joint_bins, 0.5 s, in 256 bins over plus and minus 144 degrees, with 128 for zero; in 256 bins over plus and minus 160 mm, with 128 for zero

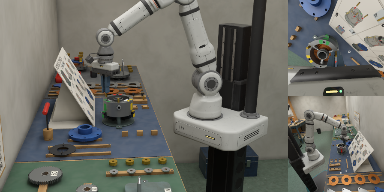R joints 34 12 112 0 55 -43, 431 -254 136, 0 0 -100, 16 -99 0, 6. Torso joints 439. Base. Camera 1477 1013 611, -68 -67 -29, -71 71 1

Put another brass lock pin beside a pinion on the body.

128 129 129 128 127 128 1 128 128 128 128
